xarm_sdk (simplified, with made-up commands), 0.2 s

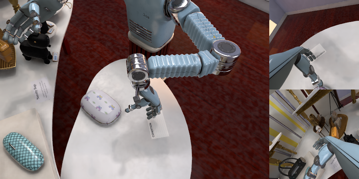R 635 -59 379, 75 62 -23, 50 -76 -42, 108, tips 16 23 126, 25 155 127, 7 155 127, -11 156 122, -28 156 103. L 474 313 95, 51 -35 -79, 60 -51 61, 94, tips 16 -35 129, 25 -145 128, 6 -146 127, -11 -144 122, -28 -146 106. Camera 805 550 842, -44 -36 -82, -66 75 3
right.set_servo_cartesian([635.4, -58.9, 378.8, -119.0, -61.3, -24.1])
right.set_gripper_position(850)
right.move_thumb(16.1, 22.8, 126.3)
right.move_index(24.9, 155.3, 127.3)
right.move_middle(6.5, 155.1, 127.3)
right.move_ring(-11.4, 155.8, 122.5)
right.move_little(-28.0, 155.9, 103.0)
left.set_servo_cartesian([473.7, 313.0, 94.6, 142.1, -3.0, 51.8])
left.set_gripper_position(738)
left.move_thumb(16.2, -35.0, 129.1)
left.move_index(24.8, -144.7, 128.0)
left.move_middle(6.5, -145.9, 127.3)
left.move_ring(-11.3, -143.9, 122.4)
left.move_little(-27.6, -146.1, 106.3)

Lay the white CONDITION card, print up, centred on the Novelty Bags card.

right.set_servo_cartesian([635.1, -58.9, 379.0, -119.0, -61.3, -24.1])
left.set_servo_cartesian([479.2, 309.1, 74.6, 141.9, -3.0, 51.9])
left.set_gripper_position(713)
left.move_thumb(16.2, -36.4, 127.5)
left.move_index(24.9, -143.1, 127.8)
left.move_middle(6.5, -141.9, 127.3)
left.move_ring(-11.3, -142.4, 122.4)
left.move_little(-27.6, -145.2, 106.1)
